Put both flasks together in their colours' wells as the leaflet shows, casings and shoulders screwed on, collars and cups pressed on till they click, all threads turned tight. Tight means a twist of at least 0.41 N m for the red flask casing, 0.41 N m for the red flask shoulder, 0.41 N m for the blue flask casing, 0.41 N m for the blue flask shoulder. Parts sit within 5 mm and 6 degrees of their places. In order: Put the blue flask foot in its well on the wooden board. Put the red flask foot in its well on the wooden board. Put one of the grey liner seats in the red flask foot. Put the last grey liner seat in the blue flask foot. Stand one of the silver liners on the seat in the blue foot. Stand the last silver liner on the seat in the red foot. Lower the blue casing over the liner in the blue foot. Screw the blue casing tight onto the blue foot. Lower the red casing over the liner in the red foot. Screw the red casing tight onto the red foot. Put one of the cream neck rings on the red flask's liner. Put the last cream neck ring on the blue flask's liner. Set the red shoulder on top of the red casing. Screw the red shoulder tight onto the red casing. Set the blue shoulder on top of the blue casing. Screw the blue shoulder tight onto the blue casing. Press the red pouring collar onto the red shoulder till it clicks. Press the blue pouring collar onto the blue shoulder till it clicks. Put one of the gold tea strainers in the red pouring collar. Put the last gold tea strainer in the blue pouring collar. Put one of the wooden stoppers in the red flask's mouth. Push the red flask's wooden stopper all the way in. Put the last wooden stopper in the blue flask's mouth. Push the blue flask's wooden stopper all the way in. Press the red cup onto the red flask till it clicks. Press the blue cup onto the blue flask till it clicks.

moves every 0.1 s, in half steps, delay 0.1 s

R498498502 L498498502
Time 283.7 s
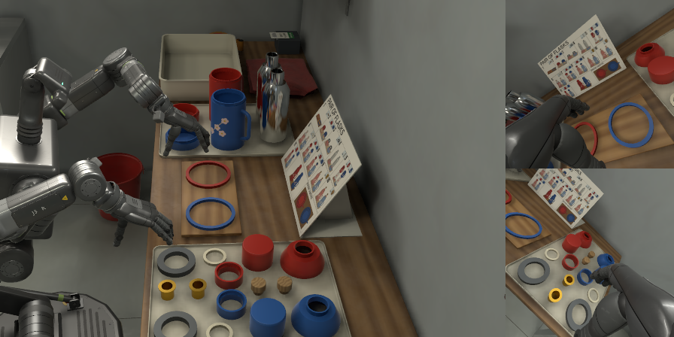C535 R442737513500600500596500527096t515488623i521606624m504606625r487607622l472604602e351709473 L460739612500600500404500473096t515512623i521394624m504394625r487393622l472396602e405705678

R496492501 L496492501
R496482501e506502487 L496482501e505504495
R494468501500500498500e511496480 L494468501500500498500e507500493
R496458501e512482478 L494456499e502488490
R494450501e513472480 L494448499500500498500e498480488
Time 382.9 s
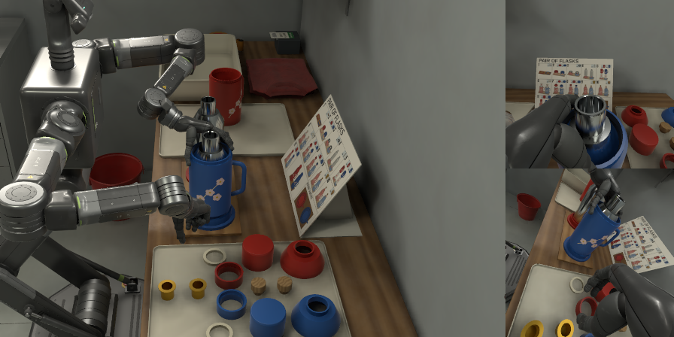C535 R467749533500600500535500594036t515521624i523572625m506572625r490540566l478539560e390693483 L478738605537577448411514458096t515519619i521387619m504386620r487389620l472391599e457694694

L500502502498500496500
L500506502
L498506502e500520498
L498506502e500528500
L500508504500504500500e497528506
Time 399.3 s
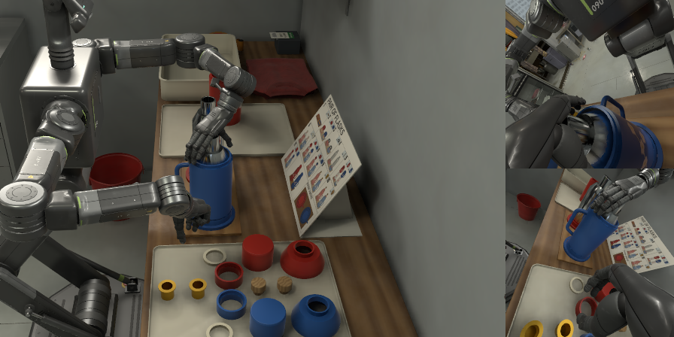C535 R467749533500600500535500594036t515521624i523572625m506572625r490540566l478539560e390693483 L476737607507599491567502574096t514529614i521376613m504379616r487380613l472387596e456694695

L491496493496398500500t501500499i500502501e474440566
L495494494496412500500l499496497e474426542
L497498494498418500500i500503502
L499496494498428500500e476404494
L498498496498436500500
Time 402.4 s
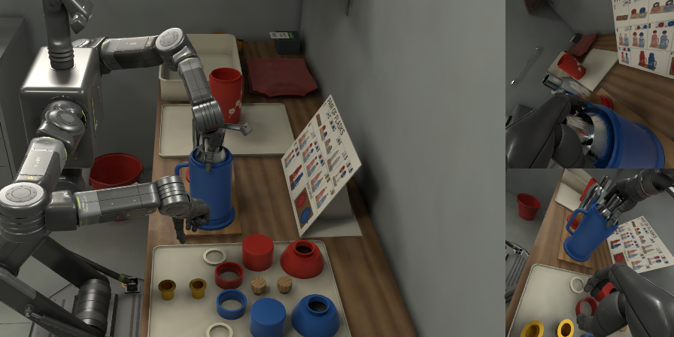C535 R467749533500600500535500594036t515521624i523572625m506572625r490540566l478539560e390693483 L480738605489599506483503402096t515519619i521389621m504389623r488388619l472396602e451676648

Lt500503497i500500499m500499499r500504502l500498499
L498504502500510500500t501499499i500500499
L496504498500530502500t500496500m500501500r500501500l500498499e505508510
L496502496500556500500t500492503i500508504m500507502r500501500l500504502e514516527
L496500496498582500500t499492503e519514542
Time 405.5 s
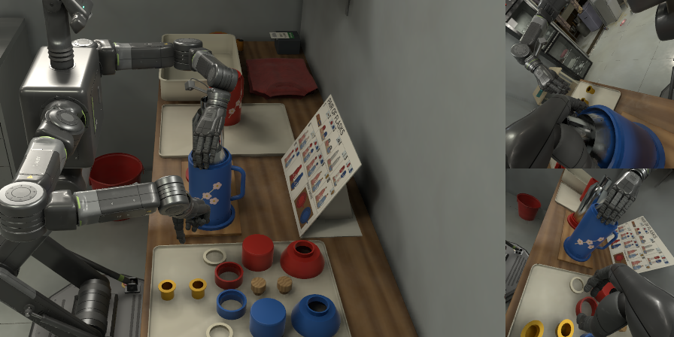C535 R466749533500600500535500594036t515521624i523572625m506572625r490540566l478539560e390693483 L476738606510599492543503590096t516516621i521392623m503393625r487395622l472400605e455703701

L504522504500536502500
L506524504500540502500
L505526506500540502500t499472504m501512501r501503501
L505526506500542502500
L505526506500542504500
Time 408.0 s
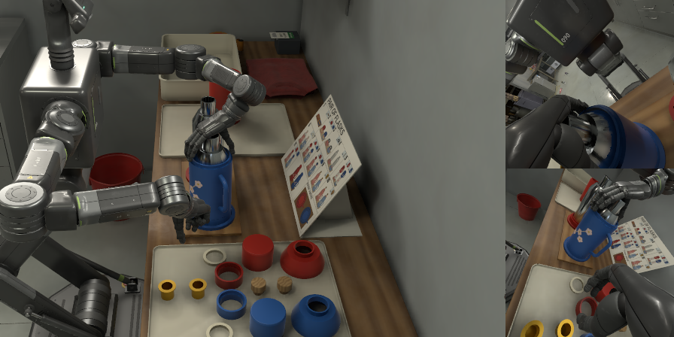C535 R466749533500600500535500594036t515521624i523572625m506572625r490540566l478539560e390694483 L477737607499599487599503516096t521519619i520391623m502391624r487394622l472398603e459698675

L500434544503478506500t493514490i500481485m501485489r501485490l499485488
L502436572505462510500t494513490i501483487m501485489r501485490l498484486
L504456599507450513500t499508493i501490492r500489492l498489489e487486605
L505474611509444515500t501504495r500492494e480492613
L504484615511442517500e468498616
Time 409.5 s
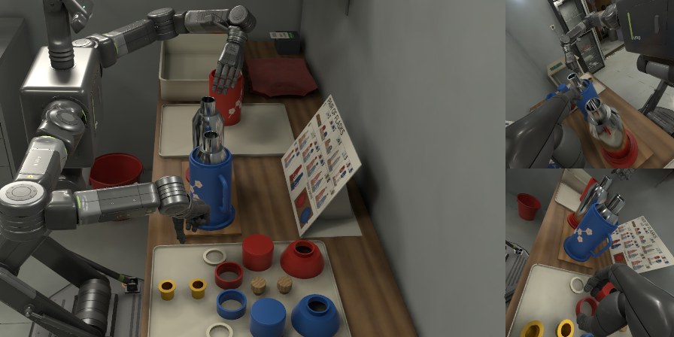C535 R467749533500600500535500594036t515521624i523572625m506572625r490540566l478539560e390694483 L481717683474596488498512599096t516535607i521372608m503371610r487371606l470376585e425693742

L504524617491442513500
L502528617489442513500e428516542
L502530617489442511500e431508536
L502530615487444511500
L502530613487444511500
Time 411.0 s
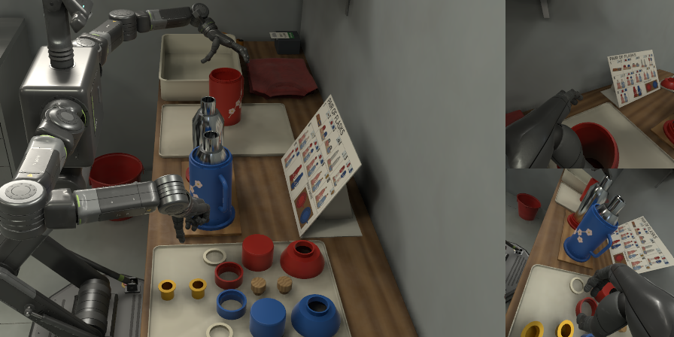C535 R466749534500600500535500594036t515521624i523572625m506572625r490540566l478539560e390693483 L483739761504578437401512509096t516535607i521372608m503371610r487371606l470376585e393701756

hold
L500500498
L502502498t499499502i500503503m501503502r500503502l501502502
L500520496t499499501i500502501m501502501
L498538496t499490507i500507504m500505502
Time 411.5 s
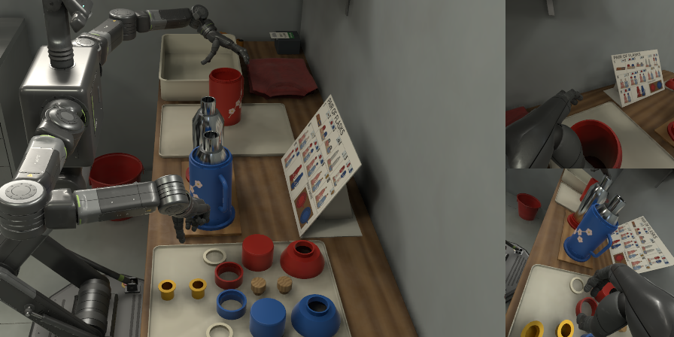C535 R466749533500600500535500594036t515521624i523572625m506572625r490540566l478539560e390693483 L484739761504578438401512508096t516534607i521372609m504372610r487371606l470377586e393701756

L496548496t500498502i500501501m500501501r500501501
L498548496t500493505i500505503m500503501
L500542498t500503498i500498499m500499500
L500534498
L500520498t500504498
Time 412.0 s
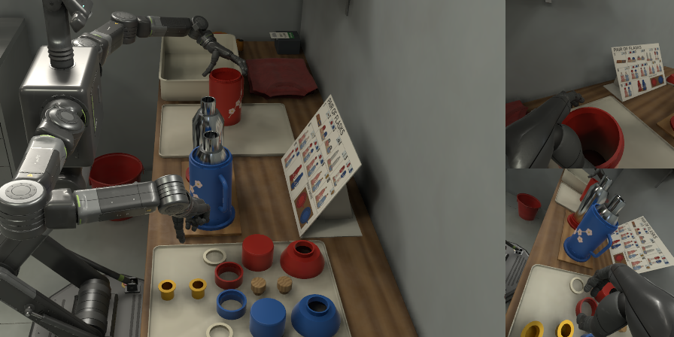C535 R466749534500600500535500594036t515521624i523572625m506572625r490540566l478539560e390693483 L483751761504578438401512509096t515530612i521377612m504375612r488374608l470378587e393705756

Lt500502500
hold
hold
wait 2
L502498498
L502498496t499499500
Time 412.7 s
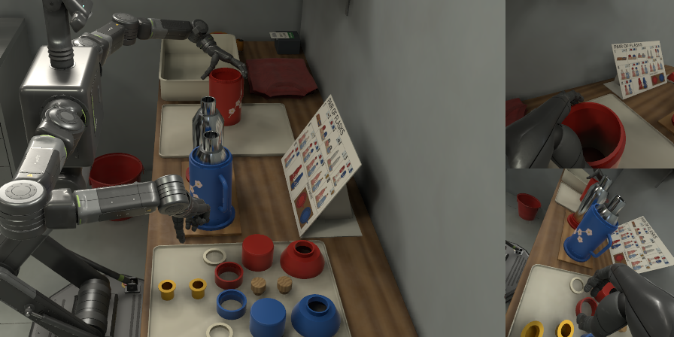C535 R466749534500600500535500594036t515521624i523572625m506572625r490540566l478539560e390693483 L483753760504578438401512509096t515533611i521375611m504374612r488374608l470378587e394705756

hold
L502498498
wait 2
Li500505504m500505504r500505504l501502503
Li500510508m500511508r500511508l501507507
Li500511509m500512509r500512509l501508508
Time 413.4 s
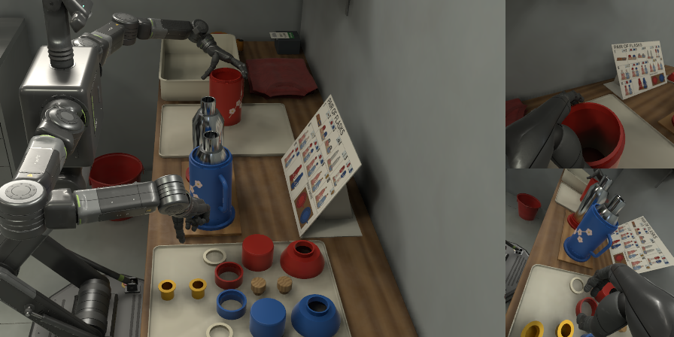C535 R466749534500600500535500594036t515521624i523572625m506572625r490540566l478539560e390693483 L483753760504578438401512509096t515533610i521379614m504379616r488378612l471381590e394705756

Li500512508m500509506r500511508l501510509
Lt500493504i500503500m500501499r500503502l501505505
Lt501480511i499508502m500503499
Lt502467514i499515504m500508500
Lt501467511i498519505m500512502r500508503
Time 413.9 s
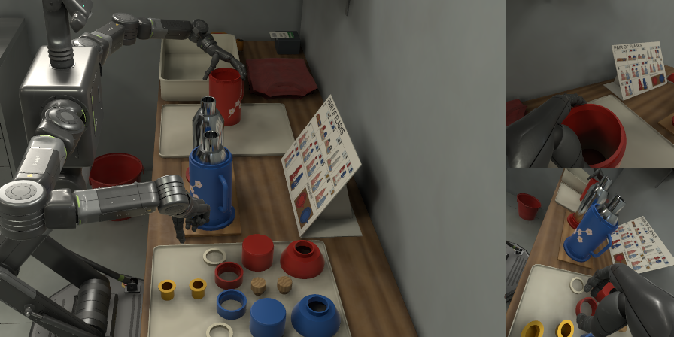C535 R466749533500600500535500594036t515521624i523572625m506572625r490540566l478539560e390693483 L484752760505578438401513509096t516522617i522385618m504382618r488385617l472391599e394705756

Lt500470509i498524507m500517505r500509503l499500500
Lt499469506i498525507m500518505r501509503l499503502
Lt498469506r501509503
Lt497469506
hold
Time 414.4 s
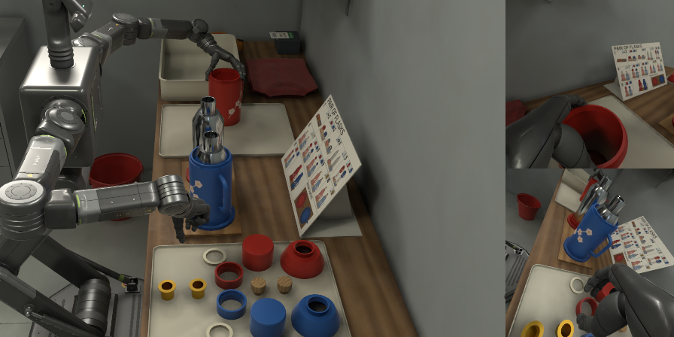C535 R466749533500600500535500594036t515521624i523572625m506572625r490540566l478539560e390693483 L484752760505578437401514508096t517519619i522388620m504385620r487389619l472396602e394705756

hold
L498506500502502504500t497470506r501508502
hold
L498494498
L499474494t496471505m501516503r502509503
L500448482
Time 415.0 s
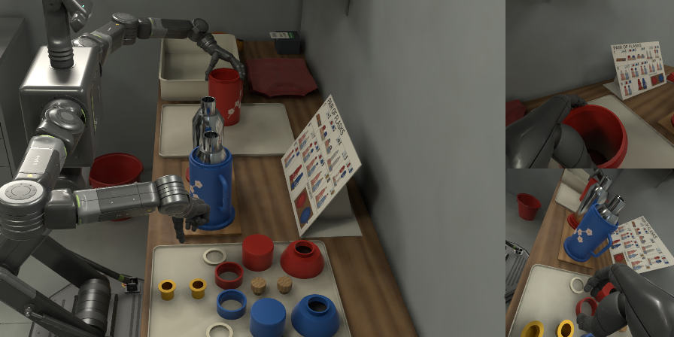C535 R466749534500600500535500594036t515521624i523572625m506572625r490540566l478539560e390693483 L483751760504578438401512509096t516518620i521388620m504385621r487389619l472396602e393704756

L497428466t495472505i499523506m501517503r502510503
L495420445t495473505r502512503
L492422429
L493422421
L493422419t495474505
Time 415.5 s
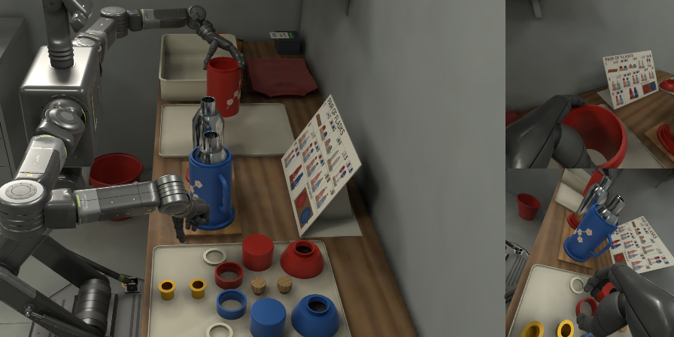C535 R466749534500600500535500594036t515521624i523572625m506572625r490540566l478539560e390693483 L482734747503578438401512509096t515518620i522388620m504385621r487389619l472396602e385700757

L493424421
L493424419
L493426419
L493424419t497474505r502513504
L493424421
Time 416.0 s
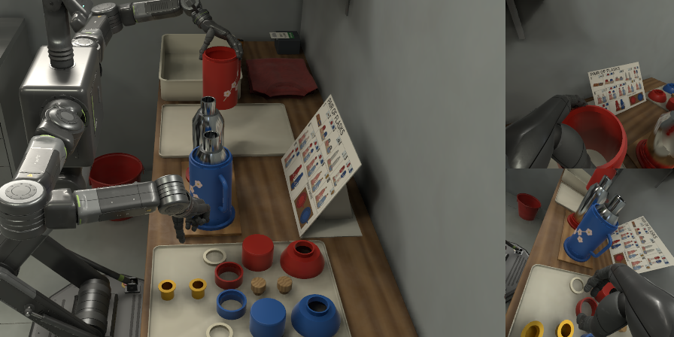C535 R466749533500600500535500594036t515521624i523572625m506572625r490540566l478539560e390693483 L480713724504579438401512509096t514519619i522388620m504385621r487389620l472395602e379697758

L493424419
L493426419t498474505i498523505m501517503r502515504
L493426419
Re500500502 L493424419e532482497
L493424419e539476493
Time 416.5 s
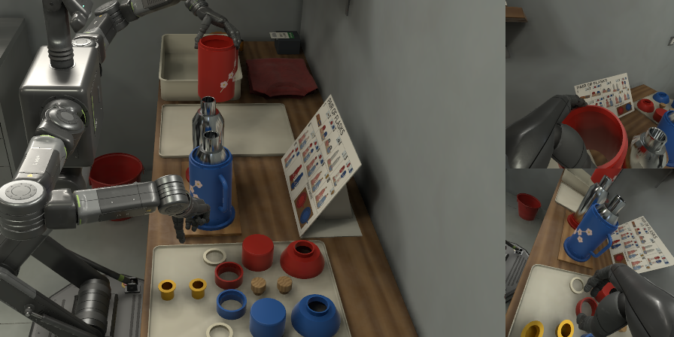C535 R466749533500600500535500594036t515521624i523572625m506572625r490540566l478539560e390693483 L477694703504578438401512509096t515519619i521389620m504386621r487390620l472395602e385694757

L493422419t497474505m501518502r502516504
L493424419498500500500
L493428417
L491436413i498524506m501518503r503514503
L492448409
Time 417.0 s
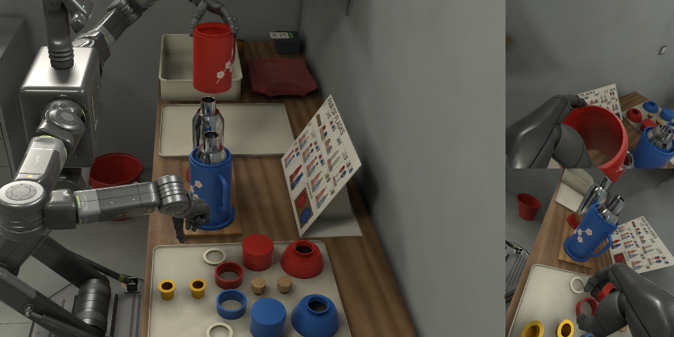C535 R466749533500600500535500594036t515521624i523572625m506572625r490540566l478539560e390693483 L475675681504578438401512509096t516519620i521389620m504386621r487390621l472395602e399686754

L492462405e550458476
L492476405
L491486417
L491500437t495474505r503515504
L495514465
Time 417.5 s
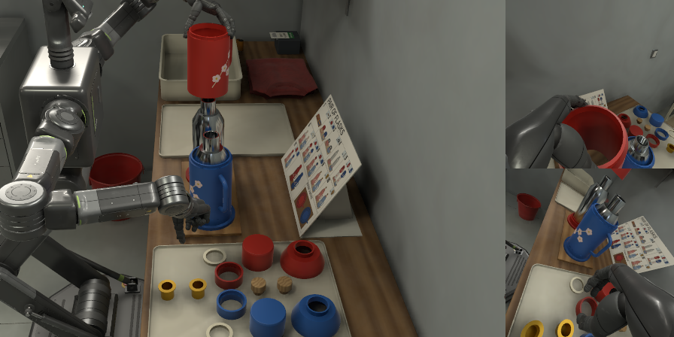C535 R466749533500600500535500594036t515521624i523572625m506572625r490540566l478539560e390693483 L473669660504578438401512509096t516519620i521388621m504386621r487390621l472395602e409679749

L499520488
L500510500r503513503
hold
L500498502
hold
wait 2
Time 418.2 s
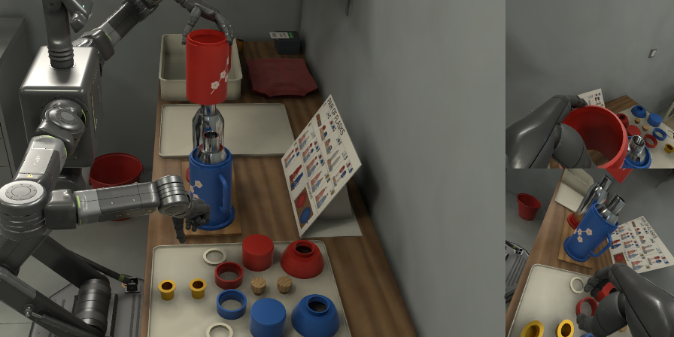C535 R466749533500600500535500594036t515521624i523572625m506572625r490540566l478539560e390693483 L473672657504578437401512509096t516519619i521388621m504386622r487390621l472395602e411679748

L501498506
hold
hold
hold
L500522502502500498500
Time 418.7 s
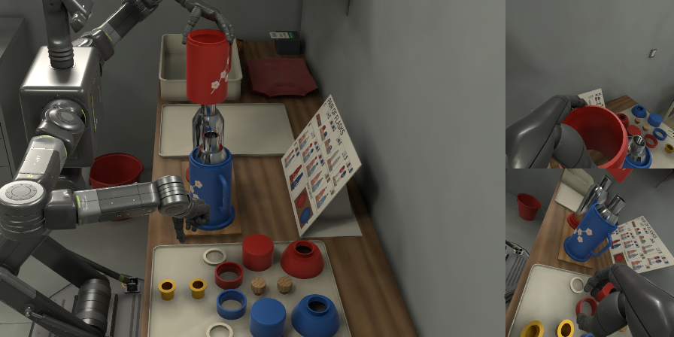C535 R466749533500600500535500594036t515521624i523572625m506572625r490540566l478539560e390693483 L473672657504578437401512509096t516519619i521388621m504386622r487390621l472395602e411679748

L500546504
L499564506502500498500
L501568506
L502580504i499525505r503512503
L500584504e477528512
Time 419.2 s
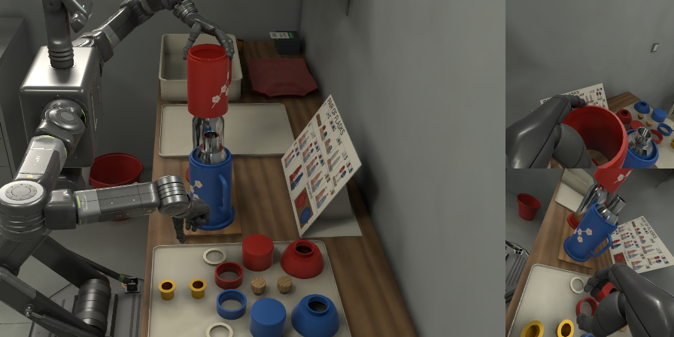C535 R466749533500600500535500594036t515521624i523572625m506572625r490540566l478539560e390693483 L473686658505579439401513509096t516519620i521388621m504386622r487390621l472395602e408684750

L500590502502500500500e477524512
L500590502
L500592502
L500594502
L500592502
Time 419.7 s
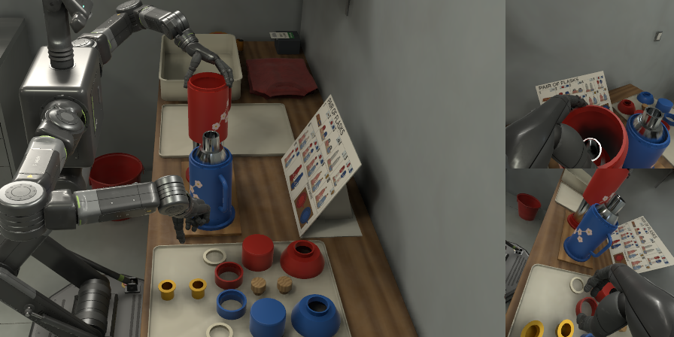C535 R466749533500600500535500594036t515521624i523572625m506572625r490540566l478539560e390693483 L473711658505579439401513509096t516519619i522389621m504386622r488390621l472395602e403692753

L500592502
L500586502
L500580502
L500560502
L500544502
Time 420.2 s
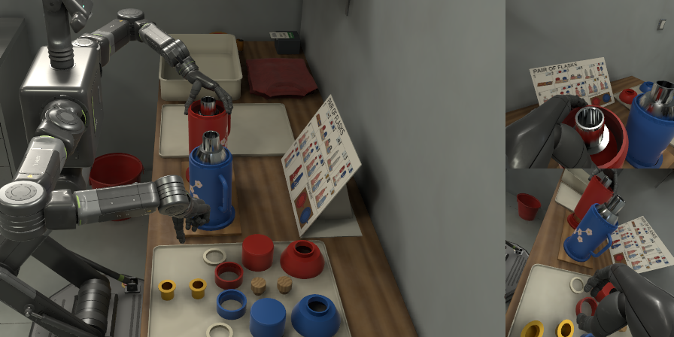C535 R466749533500600500535500594036t515521624i523572625m506572625r490540566l478539560e390693483 L473735658505579439401513509096t516519619i522389621m504386622r488390621l472395602e400701754

L500522502
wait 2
Lt495473505m502519503r502511503
hold
L502502500
L502504500
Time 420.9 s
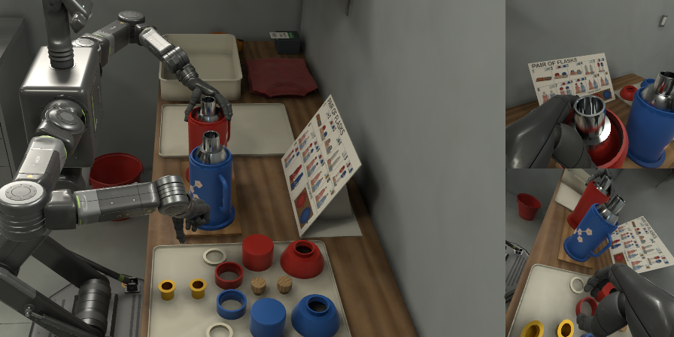C535 R466749533500600500535500594036t515521624i523572625m506572625r490540566l478539560e390693483 L473738658505579439401513509096t516519619i522389621m505386622r488390621l472395602e401702754

L502506502
L500506502
L500508502
L500506502500504500500
L502508502500518500500e502488500
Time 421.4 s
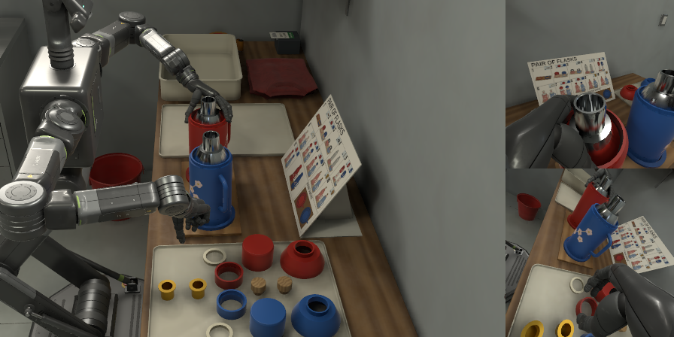C535 R466749533500600500535500594036t515521624i523572625m506572625r490540566l478539560e390693483 L473739658505579439401513509096t516519620i522389621m505386622r488390621l472395602e401703754

L504508502500534500500
L504508502500544500500
L504506500500546500500e523510492
L504506500500546500500
L504506500500548500500e535532485
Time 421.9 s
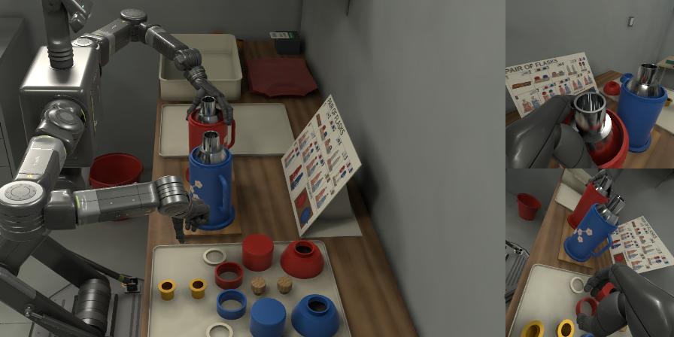C535 R466749533500600500535500594036t515521624i523572625m506572625r490540566l478539560e390694483 L473740658486579441409513540096t517519620i522389621m505386622r488390621l472395602e405702753

L504506498500556500500
L504508498500578502500
L506506497498596502500
L504506494498606502500
L503506492500606502500e623512396
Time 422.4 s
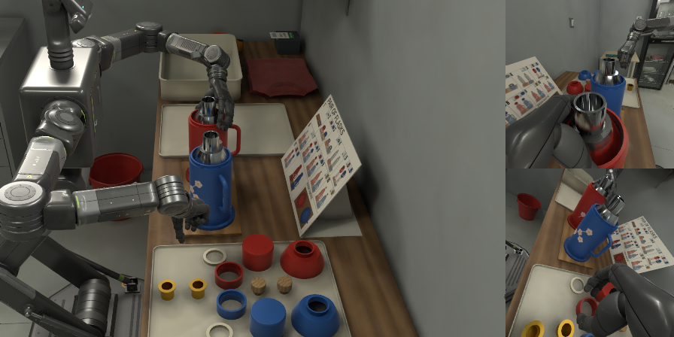C535 R466749533500600500535500594036t515521624i523572625m506572625r490540566l478539560e390694483 L473740658456580458444513582096t517519620i522389620m505386622r488390621l472395602e420709744

L501506492500608500500e621498380
L499506494500602500500t494473505i498526506m500519503r502510502e601494378
L498504496500582502500
L496504498500562502500
L494506499500554500500r502512503e538484435
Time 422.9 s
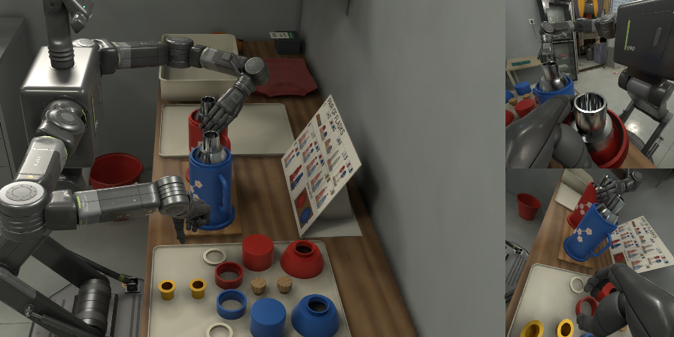C535 R467749533500600500535500594036t515521624i523572625m506572625r490540566l478539560e390693483 L474740658440579509532513594096t518519620i523388621m505386622r488390621l472395602e449709713

L494506497500552500500e533446441
L494506497500552502500e532410434
L494506499500550502500e526398426
L496506500500550500500e519400413
L496506502500550500500e510414405
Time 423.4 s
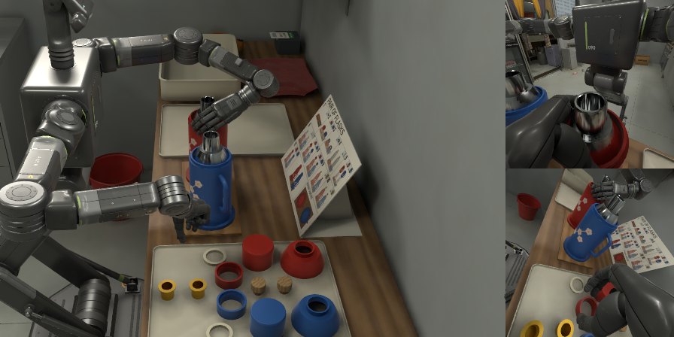C535 R467749533500600500535500594036t515521624i523572625m506572625r490540566l478539560e390693483 L473740658448579533566513574096t518519620i522389621m505386622r488390621l472395602e455693700

L494504501500560500500e504416384
L494504501500570500500e496432387
L494504503500580500500e492452409
L492504503500592502500
L492504505500598502500e494482473
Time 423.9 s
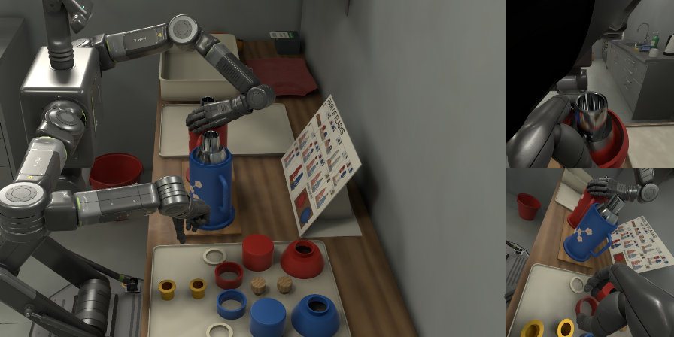C535 R467749533500600500535500594036t515521624i523572625m506572625r490540566l478539560e390693483 L474740658473579555595513527096t517519620i523388621m505386622r488390621l472395602e456674675

L494504505500584502500e498494498
L496504506500560500500
L497504506500532500500e500500504
hold
hold
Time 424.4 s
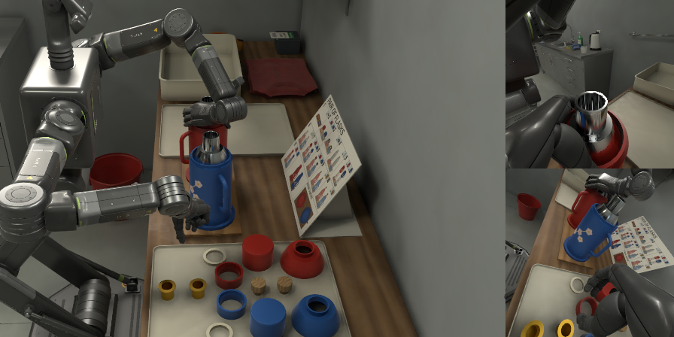C535 R466749533500600500535500594036t515521624i523572625m506572625r490540566l478539560e390694483 L474740658511579560593513467096t517519620i522389621m505386622r488390621l472395602e454670673

Lm501518502
Lt497487504i499512504m501508502r501505502l500499500
Lt500501500i500499500m500500501r500499500
L499502506t500501499i500499499m500499499r500499499
L499500506t500501499i500499499m500499499r500499499l500498499
L501490506502500500500t499501499i500499499m500499498r500499499l500497498
